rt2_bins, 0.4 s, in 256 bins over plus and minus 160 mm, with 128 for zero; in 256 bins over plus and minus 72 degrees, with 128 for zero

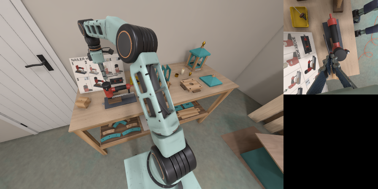R 590 194 231, 0 0 -100, -100 -5 0, 3. Base. Camera -3 111 618, 66 -20 -72, -30 -96 0

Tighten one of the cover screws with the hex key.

0 130 130 128 128 128 218 255 128 128 128
